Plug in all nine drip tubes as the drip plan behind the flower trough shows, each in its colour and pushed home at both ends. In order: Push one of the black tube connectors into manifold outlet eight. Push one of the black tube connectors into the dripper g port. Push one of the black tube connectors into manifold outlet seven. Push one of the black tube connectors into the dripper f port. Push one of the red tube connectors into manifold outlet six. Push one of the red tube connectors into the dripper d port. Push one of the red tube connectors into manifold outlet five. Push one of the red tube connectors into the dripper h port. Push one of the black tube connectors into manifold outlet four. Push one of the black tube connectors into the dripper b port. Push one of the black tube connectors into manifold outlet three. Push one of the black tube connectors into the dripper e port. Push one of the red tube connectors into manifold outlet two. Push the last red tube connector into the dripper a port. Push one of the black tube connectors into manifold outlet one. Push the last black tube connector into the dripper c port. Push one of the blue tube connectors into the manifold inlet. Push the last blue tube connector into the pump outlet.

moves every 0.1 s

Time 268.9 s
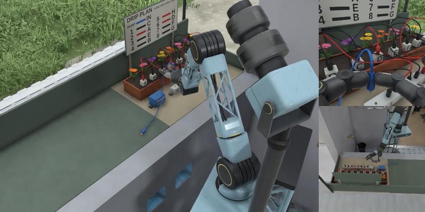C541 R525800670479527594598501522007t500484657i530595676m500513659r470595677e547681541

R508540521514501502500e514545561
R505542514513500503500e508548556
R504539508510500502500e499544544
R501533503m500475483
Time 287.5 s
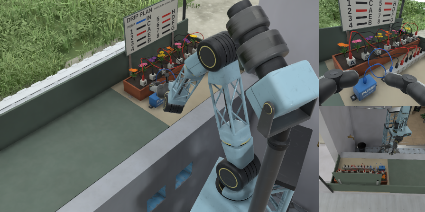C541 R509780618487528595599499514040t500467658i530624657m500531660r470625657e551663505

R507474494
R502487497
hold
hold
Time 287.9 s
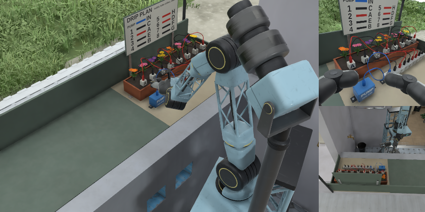C541 R510775616486528595599499514040t500467658i530624657m500531660r470625657e557660498

hold
hold
hold
hold
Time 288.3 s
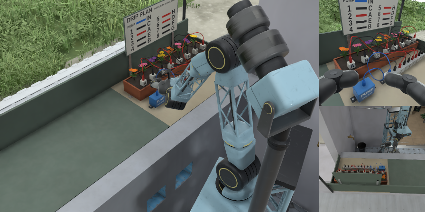C541 R510775616487528595599499514040t500467658i530624657m500531660r470625657e557660498

hold
hold
hold
hold
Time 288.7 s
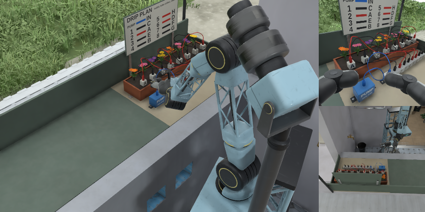C541 R510775616487528595599499514040t500467658i530624657m500531660r470625657e557660498

done
